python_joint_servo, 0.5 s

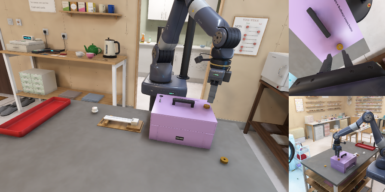R joints -31 36 82 0 62 138, 465 242 1049, 0 0 -100, -95 30 0, 34. Torso joints 591. Base. Camera 1094 84 1290, -91 -16 -39, -20 98 6
arm.servo_j([-0.539, 0.627, 1.435, -0.001, 1.081, 2.414])
arm.gripper.move(0.034)
torso.move(0.591)
base.move(0.000, 0.000, 0.000)

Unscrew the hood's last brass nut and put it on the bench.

arm.servo_j([-0.544, 0.573, 1.495, -0.002, 1.074, 2.650])
